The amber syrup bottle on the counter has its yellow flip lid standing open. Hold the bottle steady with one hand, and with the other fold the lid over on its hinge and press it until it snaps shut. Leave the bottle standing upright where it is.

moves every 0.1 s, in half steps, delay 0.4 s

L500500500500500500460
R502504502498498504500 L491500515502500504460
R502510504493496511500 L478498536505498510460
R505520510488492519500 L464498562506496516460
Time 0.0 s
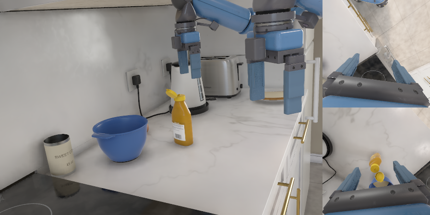C516 R518543488500600500527500404094e591509509 L547541384500600500527500404094e620508405

R504526516486490525500 L452500583508496521460
R504530518485490530500 L445500596511496525460
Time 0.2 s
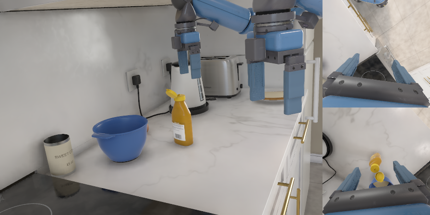C516 R518543488499600500528500404094e592510509 L546542385499600501527501404085e620508405

R504530518483490530500 L443498598513496527460
R504530516483488530500 L445498596513496527461
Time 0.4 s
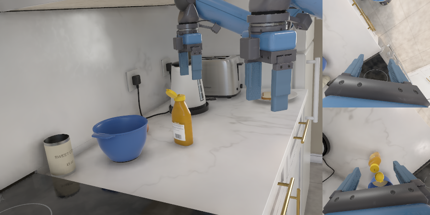C516 R518546489492600495530498405094e596515511 L542541392493600503528505404056e619509408

R504528516485490532500 L445498594511496525500
R503526514485490532500 L445498594511496525500
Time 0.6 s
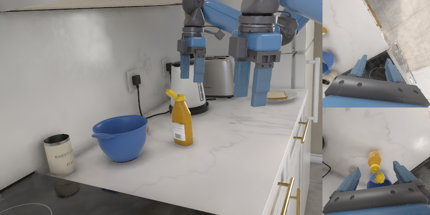C516 R518549491481598489534496406094e602522514 L536542402484599507529511405039e620510412

R504524516483488530500 L445498594513494527500
R506524516483488530500 L445496594513494527500
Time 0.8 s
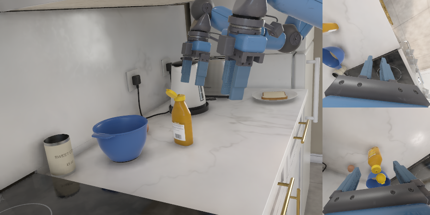C516 R519552493471594482539494408094e608528518 L530541413474596511529518406010e620511416

R507522513483488530500 L445494594511496527500
R509522513485488530500 L445494594511496527500
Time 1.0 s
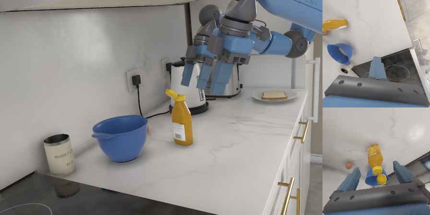C516 R519555494460588475543494410094e616534521 L523541424465593514528525407000e620511420

R509520511485488530500 L443494594513494527500
R511520511483488530500 L443494592513494527500
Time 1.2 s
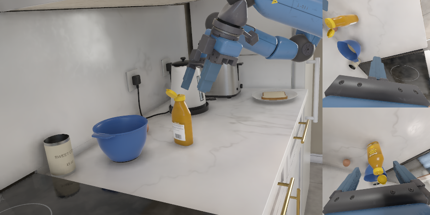C516 R520558496452582467548493413094e622538524 L517541434456588518528532409000e620512424

R511520513483488528500 L443494592511496527500
R511520513485490528500 L446492588511496525500
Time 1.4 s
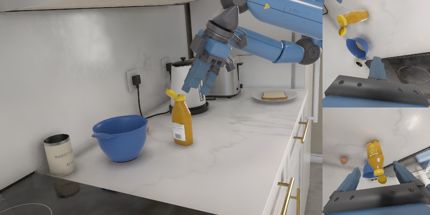C516 R521561497445574460553494415094e629541526 L511541445447582520526538411000e620512429

R511516513486492525500 L454490581510496523500
R511514511490494521500 L464492566508496521500
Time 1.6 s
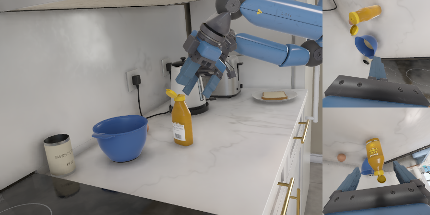C516 R522563499439564453558495418094e635543528 L505540455439576523524545414000e619510433

R509508509492496517500 L475494549506498516500
R507506505495498511500 L485496528503500510500
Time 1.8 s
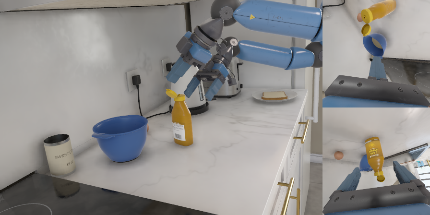C516 R523565500435554447561497421094e640544529 L499539465432569525521551416000e617507437

hold
L500500500
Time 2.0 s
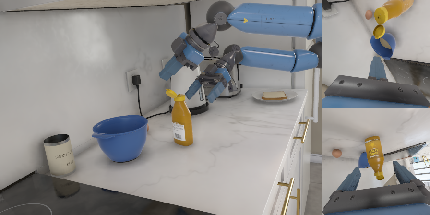C516 R524566502432547443563499423094e644545530 L495539473426562526518555418000e616504441

hold
hold
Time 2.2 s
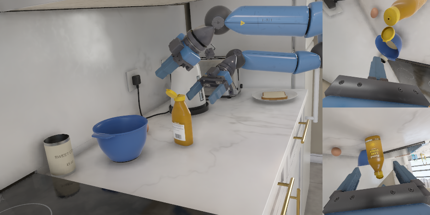C516 R525567502430542442564500423094e645546530 L493538477424559527516557419000e615502443

R487508489
R467524473500498500500 L500500498
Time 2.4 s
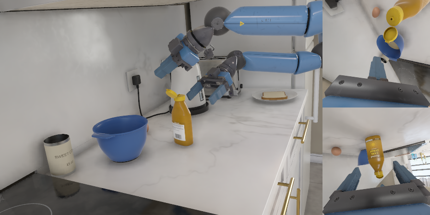C516 R525567502430542442564500423094e645546530 L493538477424559527515557419000e615502443

R452538461 L498502496502498500500
R443546453 L496504496
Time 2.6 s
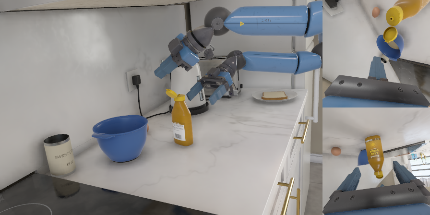C516 R525567502430542442564500423094e645546530 L493538477424559527515557419000e615502443

R443546451 L496504496
R447540455 L496504496
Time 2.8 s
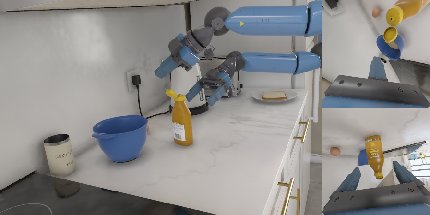C516 R522570499431542441565500424094e642545530 L493538477424559527515557419000e615502443

R458530462
R471518475
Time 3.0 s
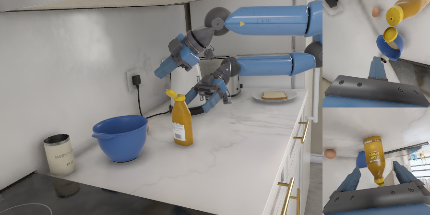C516 R515575494431542441565500424094e635543529 L492539476423559527516557420000e615502443

R484508485
R493502495 L502500500
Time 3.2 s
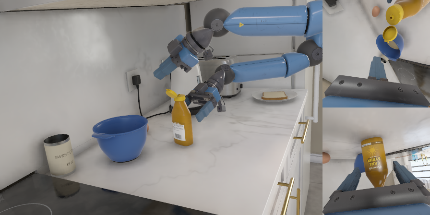C516 R509580489431542441565500424094e628540527 L492539476423559527516558420000e615501443

hold
hold
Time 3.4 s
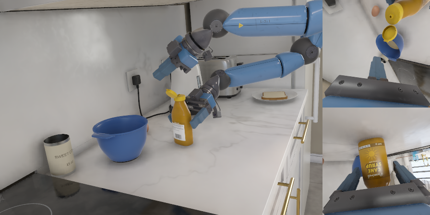C516 R505582486431542441565500424094e624538526 L492539476423559527516558420000e615501443

R500498500500498500479 L500500502
L502506504
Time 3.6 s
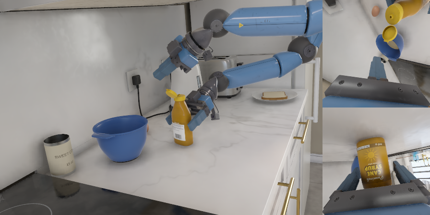C516 R505583485431542441565500424094e622538526 L492539476423559527516558420000e615501443

R500500502500500500500 L505514506
R502500502 L507528505498502500500
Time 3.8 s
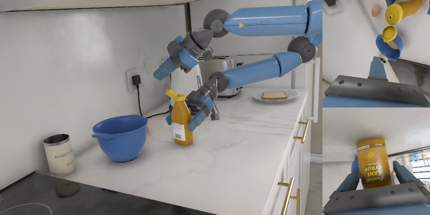C516 R505582485431542441565500424094e622538526 L492539476423559527516558420000e615501442

L504536504
L502538502498502500500
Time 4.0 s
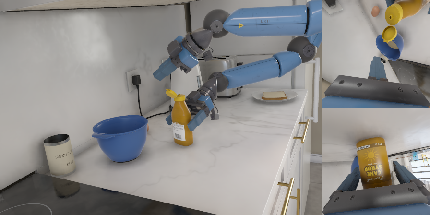C516 R504582485431542441565500424094e622538526 L492540476423559527516558420000e615501443

L502532500
L502524500
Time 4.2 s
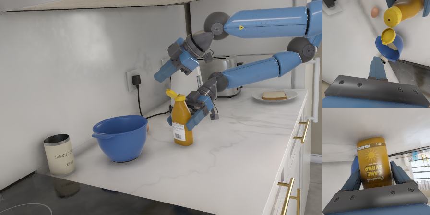C516 R504583485431542441565500424075e622538526 L492543477424559527516557419000e615501443

L502514500498500500500
L502506500
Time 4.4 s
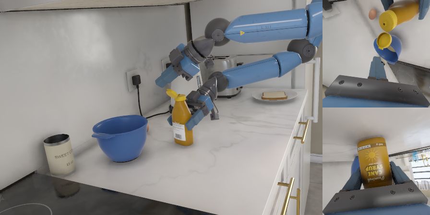C516 R504583485431542441565500424075e622538526 L493547477424559527515556419000e614500443

hold
L500498500
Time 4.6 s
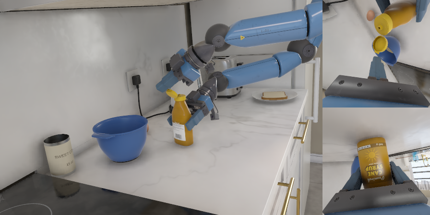C516 R504583485431542441565500424075e622538526 L493550477424559527515556419000e614499443

hold
hold
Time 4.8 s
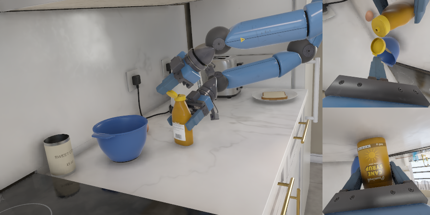C516 R504583485431542441565500424075e622538526 L493551477424559526515556418000e614499444

R502500500500500500495 L505502506
L511504513498502502500
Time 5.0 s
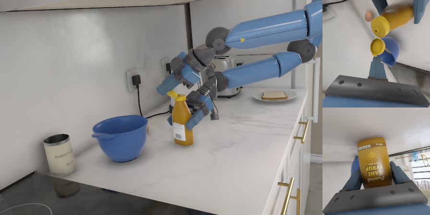C516 R504583485431542441565500424075e622538526 L493551477424559526515556418000e614499444

L516498517
L520488516
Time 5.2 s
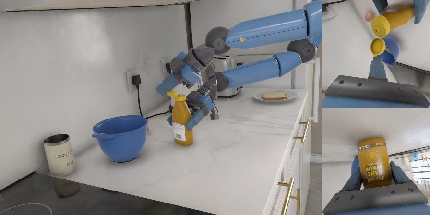C516 R505583485431542441565500424075e622538526 L493551477424559526515556418000e613498444

L524484518
R500500498500500500504 L526486520
